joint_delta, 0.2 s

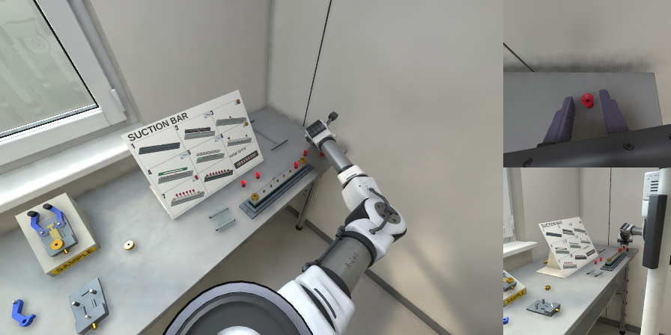R joints 65 77 -86 67 -143 54 56, 908 -439 44, 58 -49 -65, -65 -76 0, 34. Torso joints 605. Base. Head -9 46. Camera 250 -13 598, 69 -11 -72, -16 -99 0

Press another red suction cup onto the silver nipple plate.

R482491496457496470487500
